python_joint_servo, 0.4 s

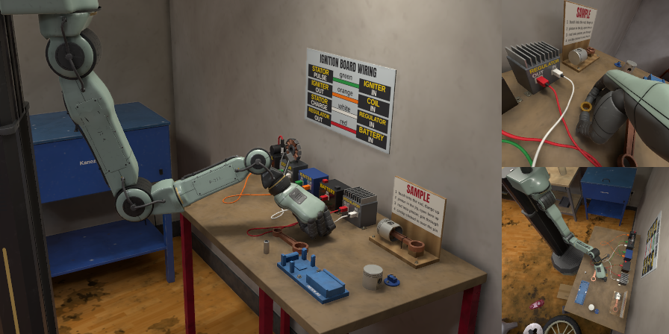R joints 6 11 101 -18 -73 57, 680 -98 -2, 32 18 -93, 54 -84 2, 6, tips 22 37 128, 24 72 130, 8 52 83, -13 49 74. Torso joints 564. Base. Camera 217 -1505 734, 18 92 -35, 98 -19 0
arm.servo_j([0.105, 0.200, 1.771, -0.312, -1.280, 0.997])
arm.gripper.move(0.006)
arm.move_thumb(0.022, 0.037, 0.128)
arm.move_index(0.024, 0.072, 0.130)
arm.move_middle(0.008, 0.052, 0.083)
arm.move_ring(-0.013, 0.049, 0.074)
torso.move(0.564)
base.move(0.000, 0.000, 0.000)

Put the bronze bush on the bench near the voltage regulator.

arm.servo_j([0.105, 0.199, 1.772, -0.313, -1.281, 0.998])
arm.gripper.move(0.007)
arm.move_thumb(0.023, 0.037, 0.128)
arm.move_index(0.024, 0.073, 0.131)
arm.move_middle(0.008, 0.052, 0.084)
arm.move_ring(-0.013, 0.050, 0.074)
